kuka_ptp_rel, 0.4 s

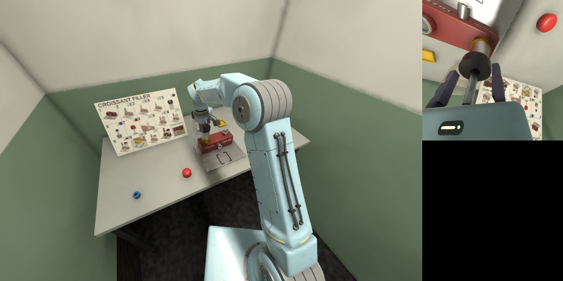R joints -24 34 10 82 -27 76 -54, 553 282 185, 0 0 -100, -92 39 0, 65. Torso joints 436. Base. Head 5 45. Camera 21 191 646, 70 6 -71, 8 -100 0

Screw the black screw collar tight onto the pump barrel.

PTP_REL {A1 8.80, A2 -0.43, A3 10.31, A4 2.55, A5 -6.04, A6 -0.39, A7 -42.64}
